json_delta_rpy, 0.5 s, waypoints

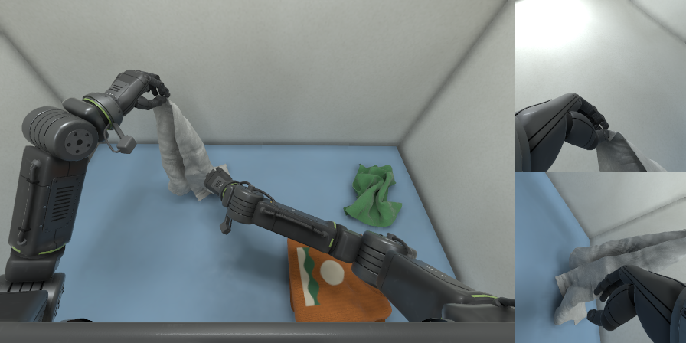R 484 115 917, 50 0 -87, 49 82 29, 23, tips 12 21 104, 18 58 106, 3 56 105, -11 55 102, -23 59 92. L 542 205 1190, 63 -30 -72, -65 30 -70, 0, tips 13 -35 103, 18 -47 105, 4 -47 105, -11 -42 102, -23 -44 92. Base. Head 0 54. Camera 126 2 1498, 58 0 -82, 0 -100 0

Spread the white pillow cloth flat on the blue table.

{"right": {"position": {"x": -16.6, "y": -8.9, "z": -13.3}, "rotation": {"roll": 5.4, "pitch": 12.2, "yaw": -8.8}, "grip": 0.32, "thumb": {"thumb_x": 0.1, "thumb_y": -0.7, "thumb_z": 0.1}, "index": {"index_x": -0.8, "index_y": 0.6, "index_z": -1.2}, "middle": {"middle_x": 0.0, "middle_y": 2.8, "middle_z": 0.2}, "ring": {"ring_x": 0.0, "ring_y": 3.5, "ring_z": 0.0}, "little": {"little_x": 0.7, "little_y": 2.2, "little_z": -0.9}}, "left": {"position": {"x": 27.7, "y": 9.5, "z": -50.6}, "rotation": {"roll": 1.3, "pitch": 1.8, "yaw": -0.1}, "thumb": {"thumb_x": 1.2, "thumb_y": -9.9, "thumb_z": -4.1}, "index": {"index_x": -0.9, "index_y": 7.1, "index_z": -2.7}, "middle": {"middle_x": 0.1, "middle_y": 2.7, "middle_z": -1.4}, "ring": {"ring_x": 0.0, "ring_y": -0.4, "ring_z": 0.0}, "little": {"little_x": 0.1, "little_y": 0.0, "little_z": 0.0}}, "base": {"forward": -0.2, "left": 0.1, "turn_left": 0.0}}
